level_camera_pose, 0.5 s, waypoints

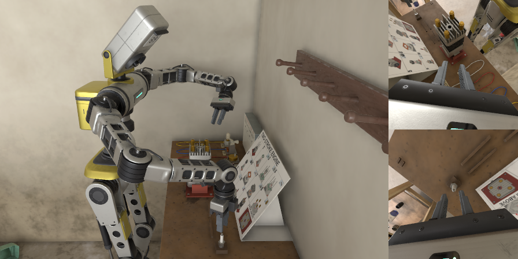R 100 721 896, -1 100 0, 49 0 87, 28. L 109 564 1458, -33 74 -58, -72 20 66, 28. Base. Camera 830, 0 38 92, 100 -1 0
R525680474499600500549500587028 L527641614467574442428520566028 B500500500

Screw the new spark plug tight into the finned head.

R525680474500600500549500587028 L532645620462564433413500549028
